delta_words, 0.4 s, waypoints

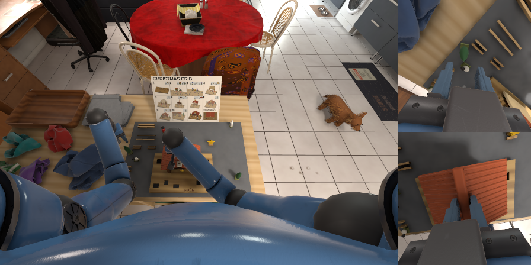R -93 720 305, 0 98 17, 100 0 0, 22. L -413 753 378, 0 100 0, 86 0 52, 43. Base. Head 0 60. Camera 910, 0 87 50, 100 0 0

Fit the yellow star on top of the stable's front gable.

R right 4 up 26 away 3 ccw 2 B500500500
